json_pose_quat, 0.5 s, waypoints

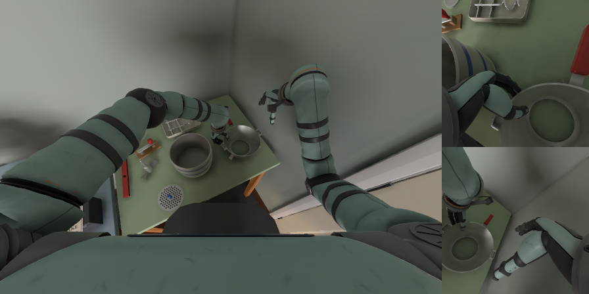R 472 -170 294, 0 0 -100, 97 24 0, 81, tips 13 -10 103, 18 89 104, 3 90 105. L 497 -19 66, -2 -60 -80, -3 -80 60, 30, tips 13 -18 104, 20 -61 105, 6 -60 105. Base. Camera 79 -1 691, 52 0 -85, 0 -100 0
{"right": {"position": [0.472, -0.170, 0.294], "rotation": [0.000, -0.616, -0.788, 0.000], "gripper": 0.081, "thumb": [0.013, -0.010, 0.103], "index": [0.018, 0.089, 0.104], "middle": [0.003, 0.090, 0.105]}, "left": {"position": [0.497, -0.019, 0.066], "rotation": [0.319, 0.948, -0.019, -0.005], "gripper": 0.030, "thumb": [0.013, -0.018, 0.104], "index": [0.020, -0.061, 0.105], "middle": [0.006, -0.060, 0.105]}, "base": [0.000, 0.000, 0.000]}

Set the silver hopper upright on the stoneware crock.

{"right": {"rotation": [0.000, -0.616, -0.788, 0.001]}, "left": {"position": [0.497, -0.019, 0.067], "rotation": [0.319, 0.947, -0.018, -0.004], "gripper": 0.019, "thumb": [0.013, -0.023, 0.104], "index": [0.020, -0.055, 0.105], "middle": [0.006, -0.053, 0.105]}}
